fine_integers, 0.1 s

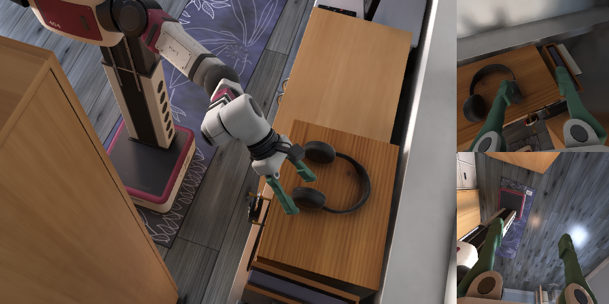R 271 -287 432, 0 0 -100, 0 -100 0, 100. L 420 720 483, 28 71 -64, 96 -18 22, 79. Camera 791 679 1374, -41 -13 -90, -32 95 1
27118,-28727,43175,-31416,-2,-1,10000,42012,71988,48266,-18847,-17256,-10724,7900

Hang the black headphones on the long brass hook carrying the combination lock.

27073,-28732,43184,-31417,-1,-1,10000,39008,71955,44059,-18173,-18209,-7951,7600
